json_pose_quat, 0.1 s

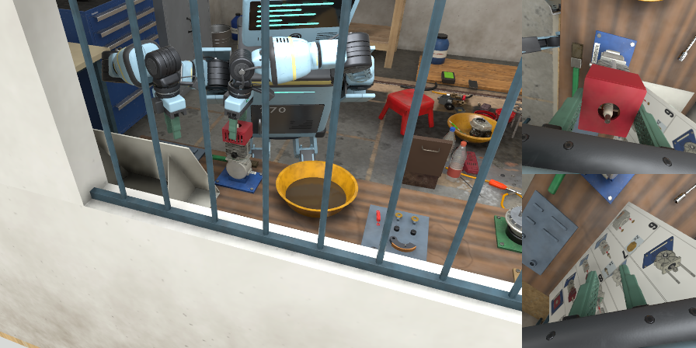R 433 -347 226, -2 0 -100, 82 57 -2, 30. L 373 -168 195, -4 -10 -99, 94 -35 0, 63. Base. Camera 1474 -101 846, -80 0 -60, 1 100 -1
{"right": {"position": [0.433, -0.347, 0.226], "rotation": [0.008, -0.466, -0.885, 0.006], "gripper": 0.030}, "left": {"position": [0.373, -0.168, 0.195], "rotation": [0.030, 0.820, 0.570, -0.044], "gripper": 0.063}, "base": [0.000, 0.000, 0.000]}

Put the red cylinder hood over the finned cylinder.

{"left": {"position": [0.375, -0.164, 0.194], "rotation": [0.029, 0.820, 0.570, -0.042], "gripper": 0.054}, "base": [-0.001, -0.003, 0.000]}
